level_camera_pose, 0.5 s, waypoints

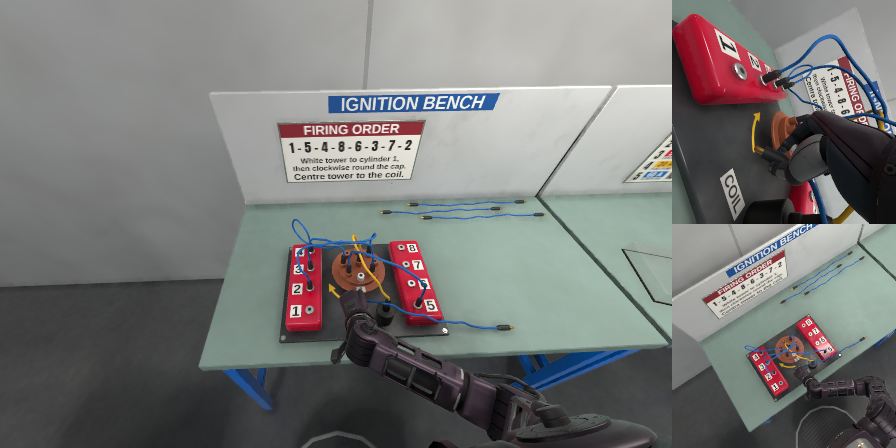R 51 663 330, 29 88 37, -44 -23 87, 5, tips 14 26 104, 13 49 106, 6 38 53, -9 36 47, -18 35 43. Base. Camera 1569, 0 72 70, 100 0 0
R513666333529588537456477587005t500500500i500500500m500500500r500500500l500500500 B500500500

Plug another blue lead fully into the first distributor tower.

R513659346538573557430482569000t499512497i502488496l500499501
